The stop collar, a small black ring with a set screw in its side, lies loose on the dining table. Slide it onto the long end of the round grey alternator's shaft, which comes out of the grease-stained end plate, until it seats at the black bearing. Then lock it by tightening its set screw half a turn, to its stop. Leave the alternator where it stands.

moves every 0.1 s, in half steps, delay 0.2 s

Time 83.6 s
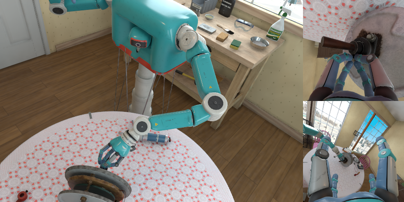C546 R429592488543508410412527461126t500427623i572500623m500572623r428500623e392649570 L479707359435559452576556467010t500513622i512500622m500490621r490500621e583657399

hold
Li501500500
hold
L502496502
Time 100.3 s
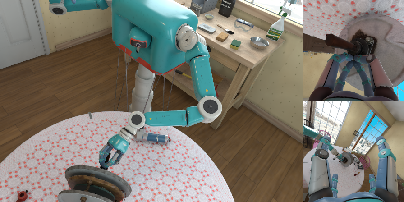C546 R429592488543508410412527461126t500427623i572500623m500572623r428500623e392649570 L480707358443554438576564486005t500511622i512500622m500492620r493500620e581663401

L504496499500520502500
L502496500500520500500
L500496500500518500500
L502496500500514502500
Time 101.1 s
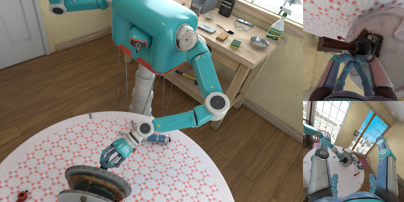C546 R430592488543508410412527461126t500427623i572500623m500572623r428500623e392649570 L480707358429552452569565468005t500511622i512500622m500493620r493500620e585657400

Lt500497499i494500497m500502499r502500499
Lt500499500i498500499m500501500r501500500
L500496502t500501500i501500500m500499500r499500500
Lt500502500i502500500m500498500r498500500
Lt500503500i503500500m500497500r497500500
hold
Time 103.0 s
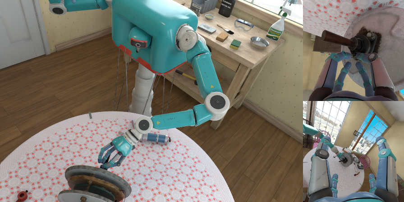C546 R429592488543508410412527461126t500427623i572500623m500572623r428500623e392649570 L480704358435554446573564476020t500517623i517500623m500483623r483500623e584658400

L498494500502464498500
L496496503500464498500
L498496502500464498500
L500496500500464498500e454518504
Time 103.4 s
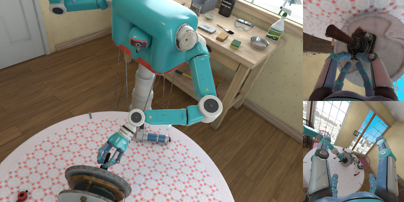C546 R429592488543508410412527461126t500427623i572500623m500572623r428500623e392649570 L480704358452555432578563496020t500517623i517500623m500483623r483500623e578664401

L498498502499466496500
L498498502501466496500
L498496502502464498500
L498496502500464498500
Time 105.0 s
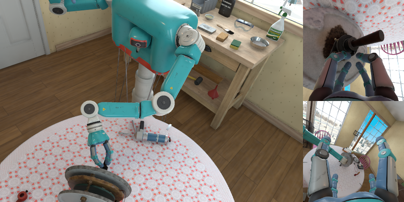C546 R429592488543508410412527461126t500427623i572500623m500572623r428500623e392649570 L480705359538557427546558568020t500517623i517500623m500483623r483500623e531670412

L500502502500494500500
hold
hold
L502498500
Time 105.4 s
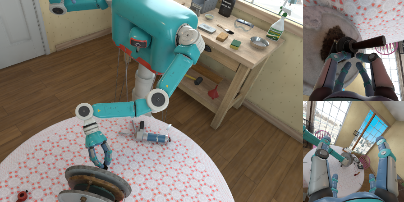C546 R429592488543508410412527461126t500427623i572500623m500572623r428500623e392649570 L480706359542556429542557571020t500517623i517500623m500483623r483500623e528670414

L504498497
L504498497
hold
L502498500
hold
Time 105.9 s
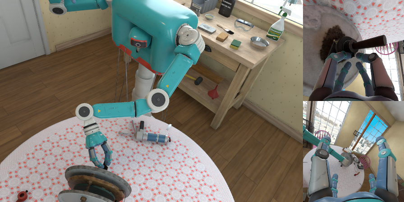C546 R429592488543507410412527461126t500427623i572500623m500572623r428500623e392649570 L481706358542556429542557571020t500517623i517500623m500483623r483500623e528670414

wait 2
L502498502501500504500t500495499i496500500m500504500r504500500
L502498502501500506500t500495499
L502498502501500506500t500498500i498500500m500502500r502500500
L500498502501500506500t500497499i495500498m500505498r505500498
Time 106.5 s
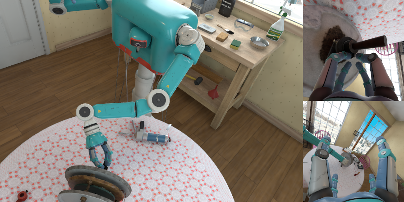C546 R429592488543508410412527461126t500427623i572500623m500572623r428500623e392649570 L481707358541558429540558571015t500514623i515500623m500486623r485500623e529670413

Lt500494497i491500495m500510495r510500495
L502498500500500502500
L502498502500500502500
L502496502i493500497
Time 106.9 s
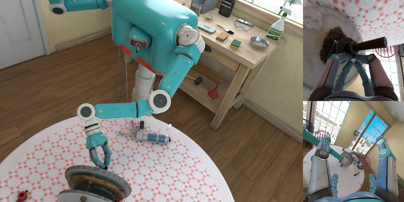C546 R429592488543508410412527461126t500427623i572500623m500572623r428500623e392649570 L481707358539559430539558571005t500512622i512500621m500493620r492500620e530671413

L500496502500504500500r503500499
L500496502500510500500
L502496502498516502500e528502485
L504496501498520502500
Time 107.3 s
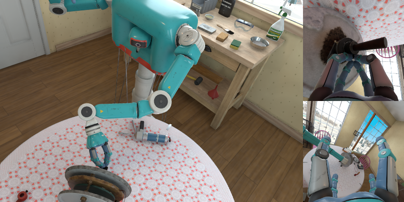C546 R429592488543508410412528461126t500427623i572500623m500572623r428500623e392649570 L480707358537560429541559570005t500511622i512500622m500493620r493500620e532671413

L502496502498520500500
L503496504498520500500
L503496504498522502500
L502496502500522502500t500496498
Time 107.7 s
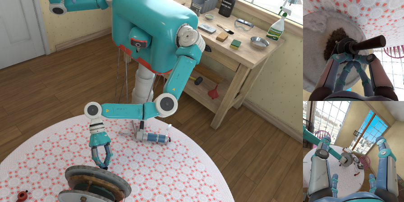C546 R429592488543507410412527461126t500427623i572500623m500572623r428500623e392649570 L480707358525559423550560562005t500511622i512500622m500493620r493500620e539672410

L502496502500522502500
L503496504498522500500
L503498504498520500500
L502496502498520502500
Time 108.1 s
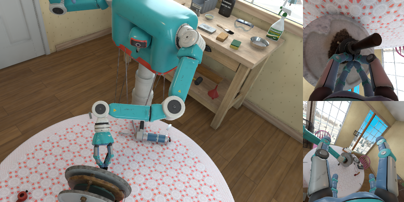C546 R429592488543508410412527461126t500427623i572500623m500572623r428500623e392649570 L480707358511559420560561553005t500511622i512500622m500493620r493500620e547673407

L504496501498522502500
L504496501498522502500
L502498502498520502500
L502498502498520500500
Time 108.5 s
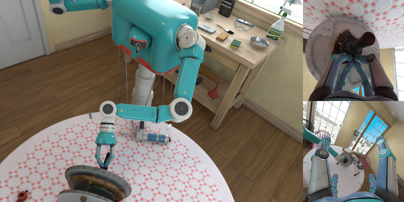C546 R429592488543508410412527461126t500427623i572500623m500572623r428500623e392649570 L480707358497558418566562542005t500511622i512500622m500493620r493500620e554673406

L502496502498522500500
L502496502500522502500
L502496502500522502500
L502496502498522500500
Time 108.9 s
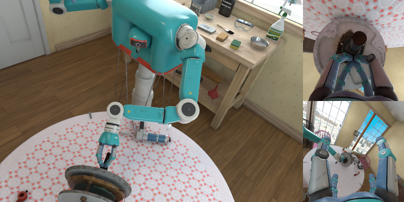C546 R429592488543508410412527461126t500427623i572500623m500572623r428500623e392649570 L480707358484557419572563530005t500511622i512500622m500493620r493500620e561672404

L502498502498520500500
L502498502498520502500
L504496501498522502500e533484492
L504496501498522502500
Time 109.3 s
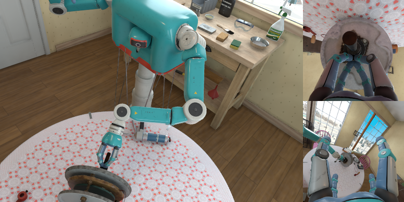C546 R429592488543507410412527461126t500427623i572500623m500572623r428500623e392649570 L480707358471556422575564518005t500511622i512500622m500493620r493500620e568670403

L502498502500520502500
L502496502500518502500
L502496502498516500500
L502498502498512500500
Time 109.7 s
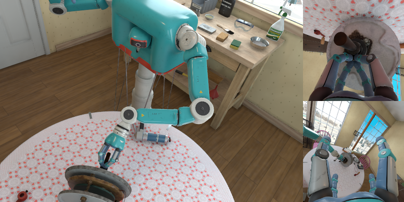C546 R430592488543508410412527461126t500427623i572500623m500572623r428500623e392649570 L480707358458555427576565505005t500512622i512500622m500493620r493500620e574667402

hold
hold
hold
Lt500497499i497500498m500502499r502500499
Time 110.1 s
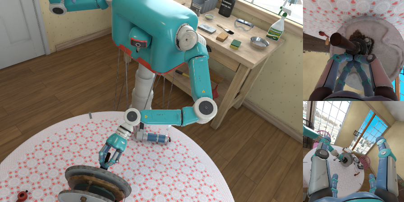C546 R429592488543508410412527461126t500427623i572500623m500572623r428500623e392649570 L480707358455554429576565501007t500513622i513500622m500493620r492500621e576666402

L502496502t500501500i499500500m500501500r501500500
Lt500502500i501500500m500498500r498500500
Lt500503500i503500500m500497500r497500500
Lt500503500i504500500m500496500r496500500
L500496500t500508500i509500500m500490501r490500501
L500496500t500516500i517500500m500481502r481500502
Lt500514501i514500501m500482503r482500503
Li510500501m500486502r487500502
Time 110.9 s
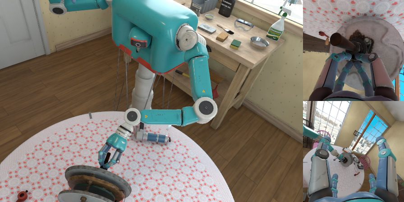C546 R430592488543508410412527461126t500427623i572500623m500572623r428500623e392649570 L480707358455554429576565501020t500519622i519500622m500486621r485500621e576666402

Lt500504501r493500501
hold
Lt500501500r498500500
Lm500499500
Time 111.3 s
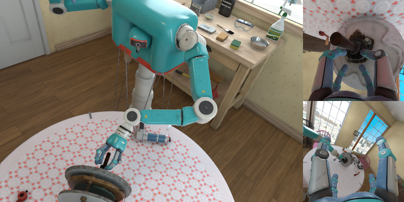C546 R429592488543508410412527461126t500427623i572500623m500572623r428500623e392649570 L480707358455554429576565501048t500531623i531500623m500469623r470500623e576666402

L502494502
hold
L502494502
L506488511
L512476524500496500500
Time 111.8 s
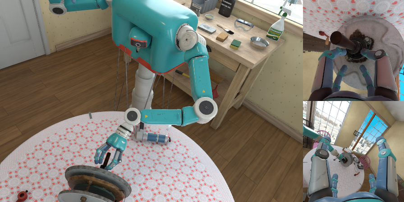C546 R429592488543508410412527461126t500427623i572500623m500572623r428500623e392649570 L480706358455554429576565501050t500532623i531500623m500469623r469500623e576666402

L520466535
L528460546500500500500
L536458555500504500500e536476496
L539456560500506500500e540472497
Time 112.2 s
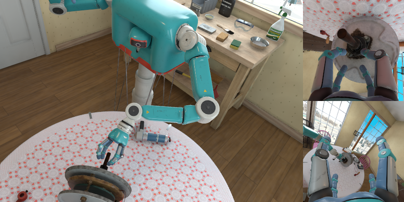C546 R429592488543507410412527461126t500427623i572500623m500572623r428500623e392649570 L484701364456554429576565502050t500532623i531500623m500469623r469500623e581664402

L536458557500506500500e536474500
L528466544500504500500
L517478528500504500500
L506490511
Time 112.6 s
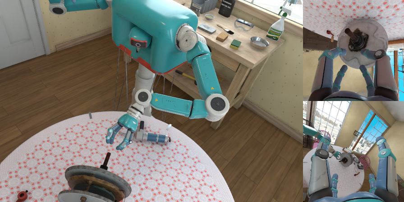C546 R430592488543507410412527461126t500427623i572500623m500572623r428500623e392649570 L491693376453554430576565499050t500532623i531500623m500469623r469500623e588659401

hold
hold
hold
hold
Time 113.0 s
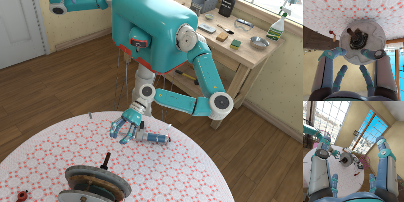C546 R429592488543507410412527461126t500427623i572500623m500572623r428500623e392649570 L492691379452554431576565498050t500532623i531500623m500469623r469500623e589658401

hold
hold
hold
hold
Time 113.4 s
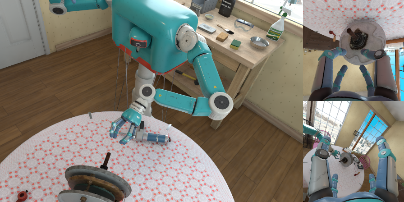C546 R430592488543508410412527461126t500427623i572500623m500572623r428500623e392649570 L492691379452554431576565498050t500532623i531500623m500469623r469500623e589658401

hold
hold
hold
hold
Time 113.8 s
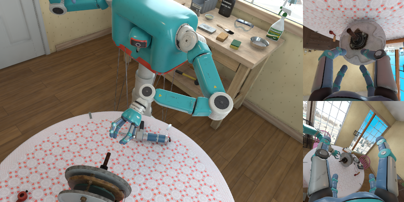C546 R430592488543507410412527461126t500427623i572500623m500572623r428500623e392649570 L492691379452554431576565498050t500532623i531500623m500469623r469500623e589658401

done
